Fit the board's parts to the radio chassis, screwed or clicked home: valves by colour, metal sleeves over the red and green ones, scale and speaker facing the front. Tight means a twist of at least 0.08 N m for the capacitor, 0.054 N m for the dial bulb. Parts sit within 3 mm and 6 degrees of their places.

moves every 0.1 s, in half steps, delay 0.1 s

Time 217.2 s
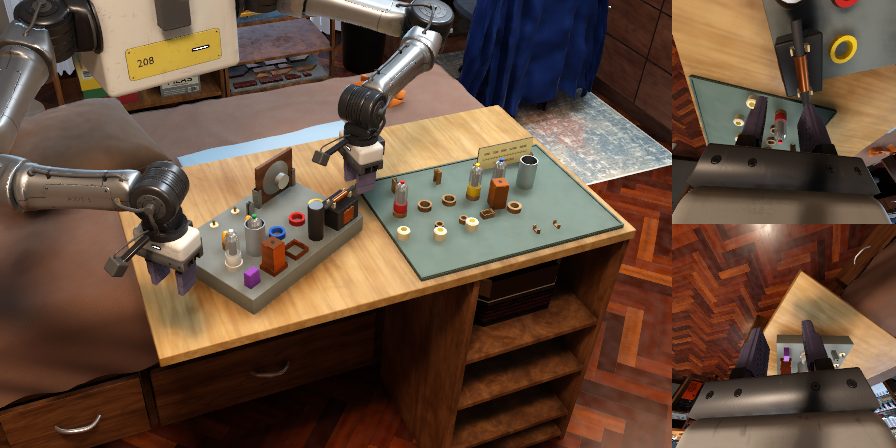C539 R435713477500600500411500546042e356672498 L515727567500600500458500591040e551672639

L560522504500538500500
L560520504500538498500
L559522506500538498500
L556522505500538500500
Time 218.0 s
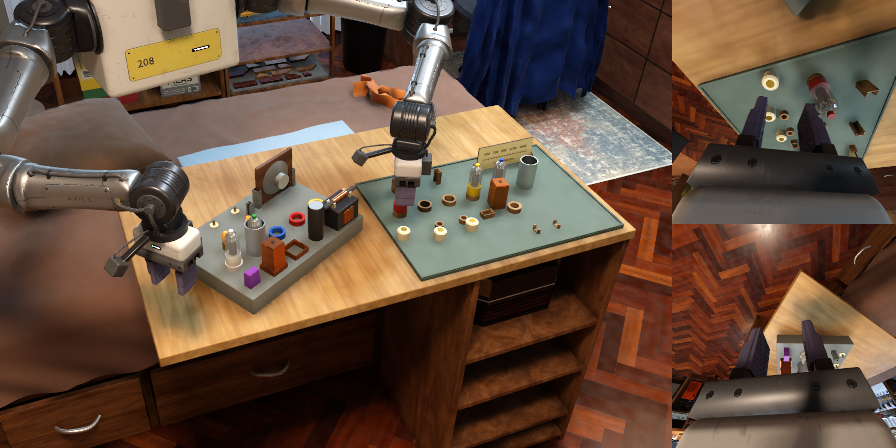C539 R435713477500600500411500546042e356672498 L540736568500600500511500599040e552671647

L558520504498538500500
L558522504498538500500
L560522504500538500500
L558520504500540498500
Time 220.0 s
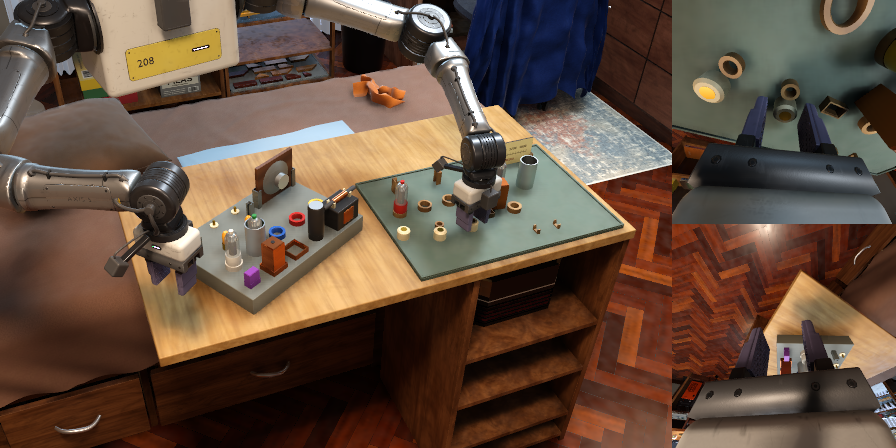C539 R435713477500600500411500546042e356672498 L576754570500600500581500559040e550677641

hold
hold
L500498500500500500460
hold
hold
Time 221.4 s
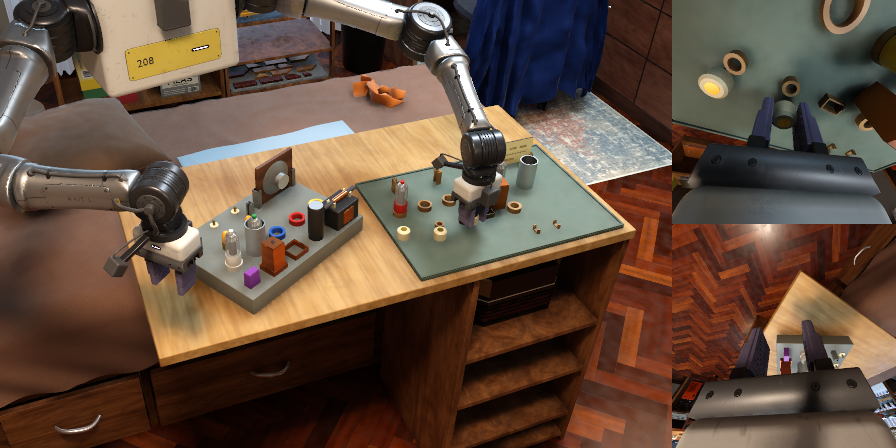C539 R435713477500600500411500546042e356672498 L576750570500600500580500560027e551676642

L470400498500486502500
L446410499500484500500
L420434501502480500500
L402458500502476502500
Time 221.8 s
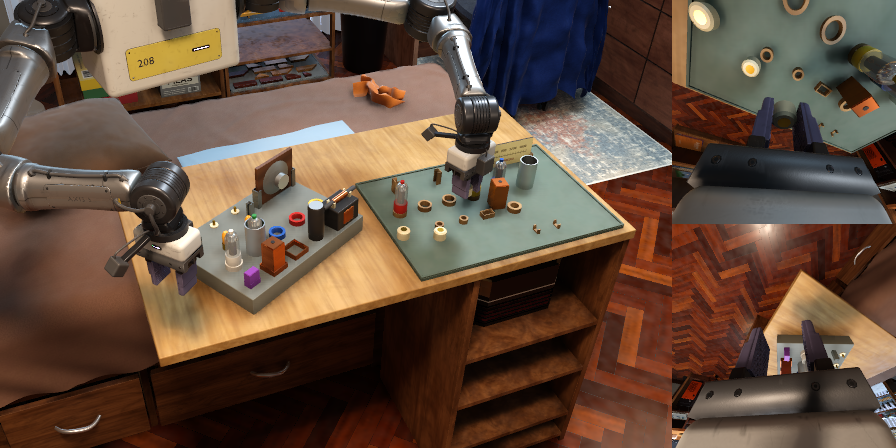C539 R435713477500600500411500546042e356672498 L568731570501600500573500568027e553667648

L392474499500478502500
L388484499500482502500
L388488501500484502500e500498492
L386490499500484502500e499498484
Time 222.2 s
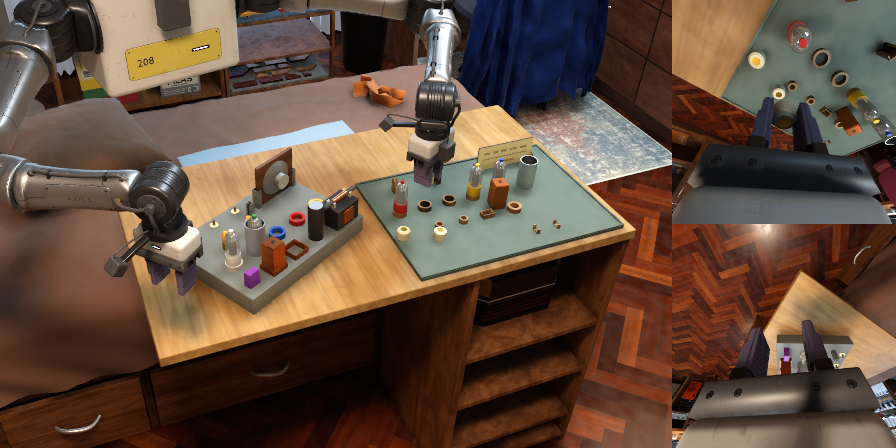C539 R435713477500600500411500546042e356672498 L547725571500600500562500578027e553665651

L386488499500484500500e499500476
L386488499500484500500e498504470
L388486499500482502500e498504464
L388486499500482502500
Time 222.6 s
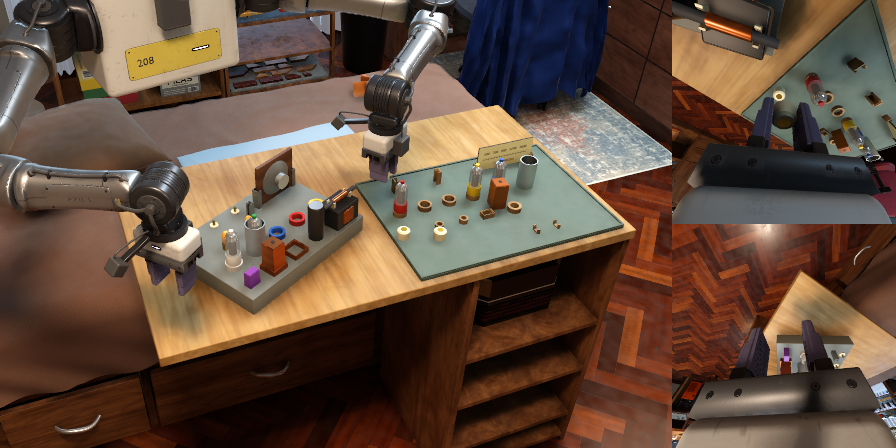C539 R435713477500600500411500546042e356672498 L523722571501600500553500585027e553665647

L390486499500484502500
L388486499500484500500
L388486499500484500500
L388486499500484500500
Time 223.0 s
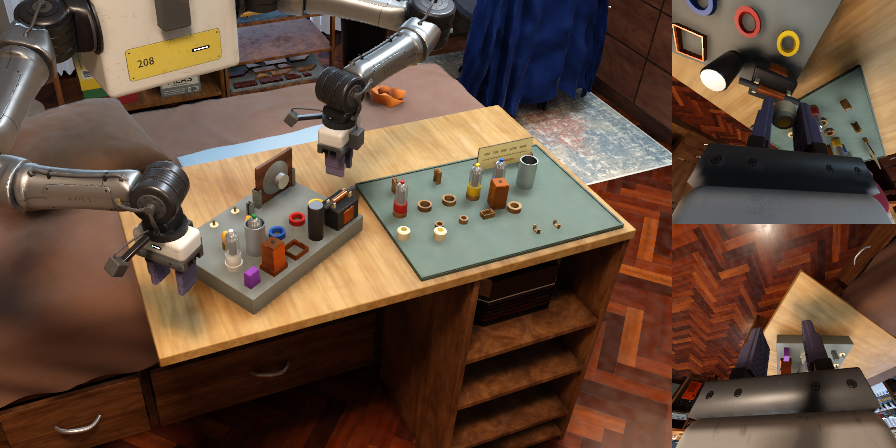C539 R435713477500600500411500546042e356672498 L500719571501600500542500591027e551667637

L390486499502484502500
L390486499502484502500
L388488501500482502500
L388488501500482500500e450510401
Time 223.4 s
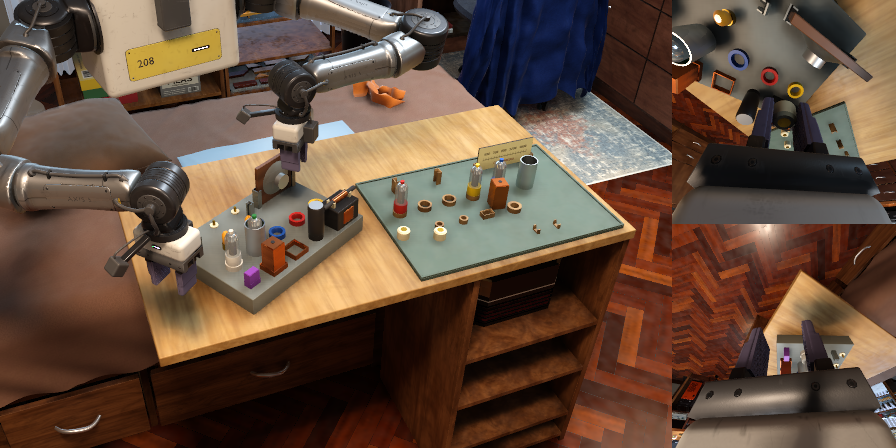C539 R435713477500600500411500546042e356672498 L477717571500600500532500595027e546670619

L390496501500480500500e442512401
L394508499500478500500
L408540500500484502500
L430570500
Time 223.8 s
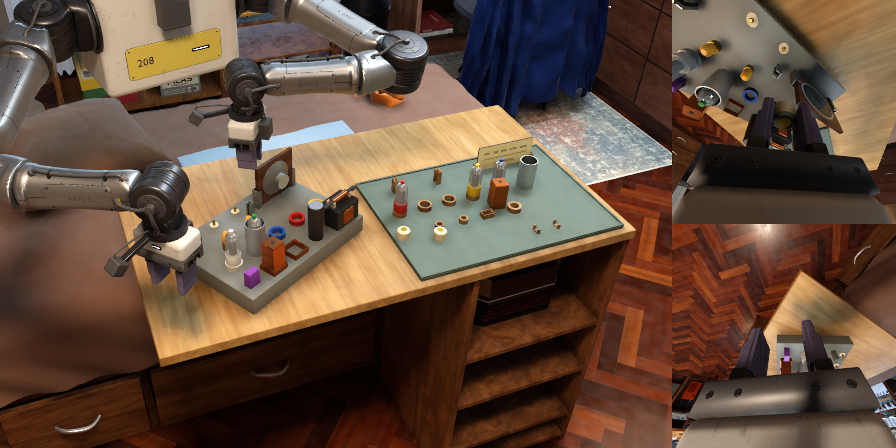C539 R435713477500600500411500546042e356672498 L455717571500600500518500598027e534673599

L460594500
L484598501
L498582500
L502556500
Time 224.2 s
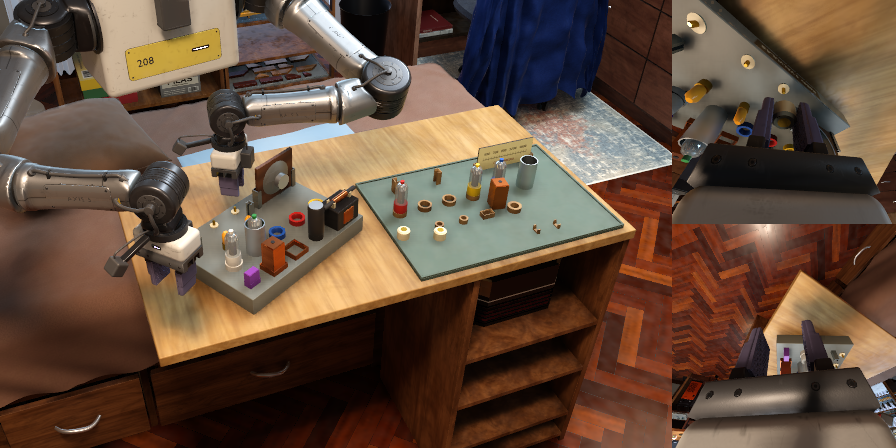C539 R435713477500600500411500546042e356672498 L448736571500600500517500599027e526685595

L502528500
L502510500
hold
hold
L500508500
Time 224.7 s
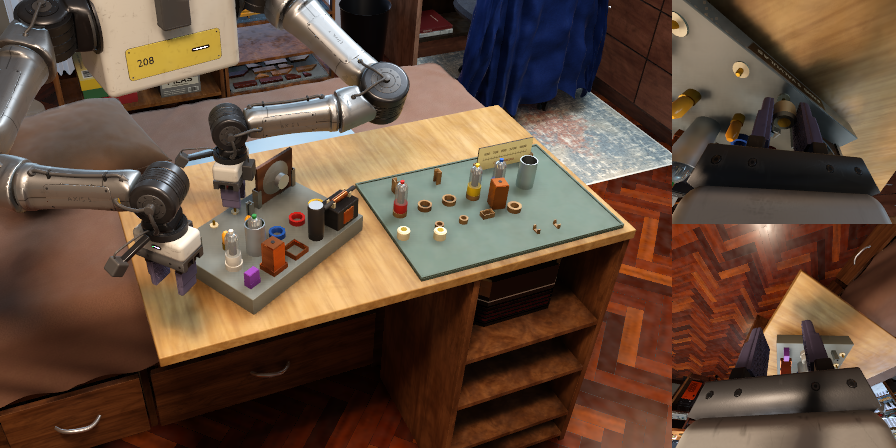C539 R435713477500600500411500546042e356672498 L448741571500600500517500599027e525690597

L502518500
L502524500
L500522500
L500522500
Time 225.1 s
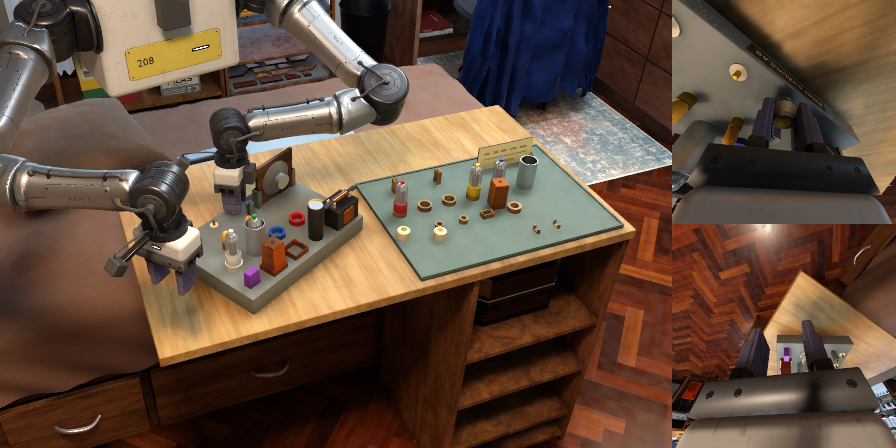C539 R435713477500600500411500546042e356672498 L448744571500600500517500599027e525691598

L500520498
L500520500
L500526500
hold
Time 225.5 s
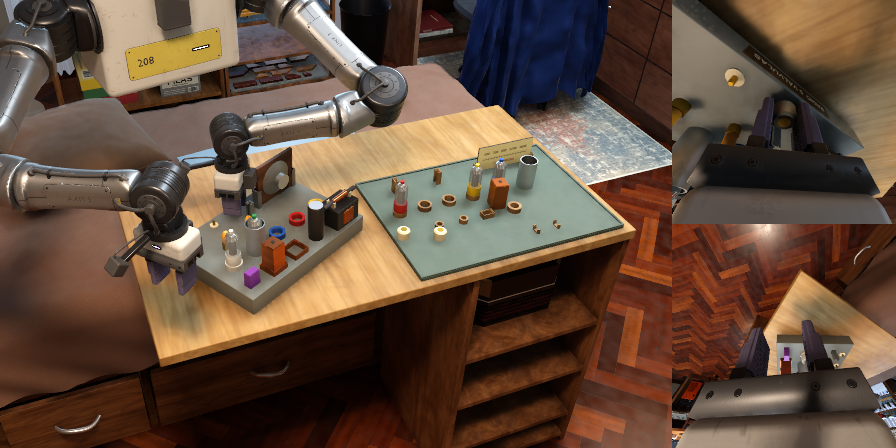C539 R435713477500600500411500546042e356672498 L448746571500600500517500599027e525692598

hold
hold
hold
L500514500
L500506500500500498511
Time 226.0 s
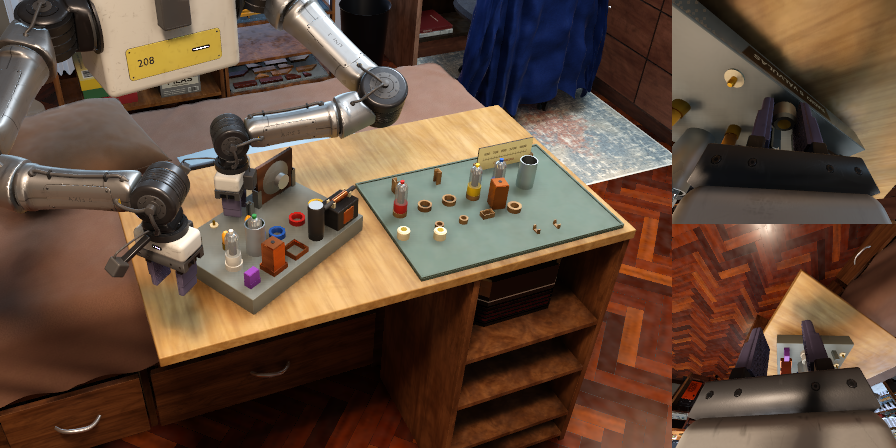C539 R435713477500600500411500546042e356672498 L448747571499600500517500599027e525693598

L500504500
hold
hold
hold
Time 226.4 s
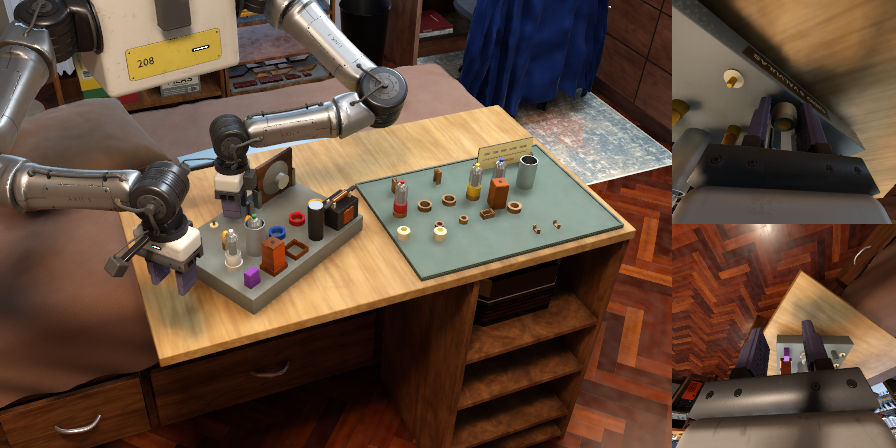C539 R435713477500600500411500546042e356672498 L448747571500600500517500599037e525693598

hold
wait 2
L500476500
L500448500500498500506
L502416500500488500500
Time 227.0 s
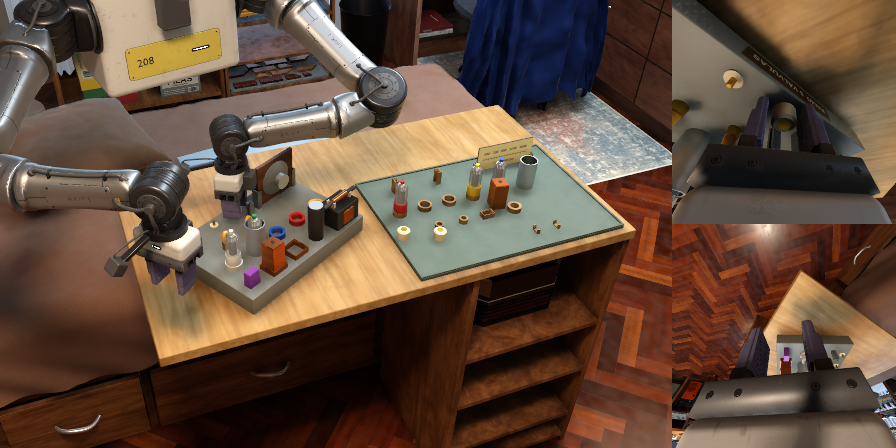C539 R435713477500600500411500546042e356672498 L448746571500600500517500599038e525692598

L506398500500476500500
L522392503500468500500
L540402505500464500500
L555432509502464500500
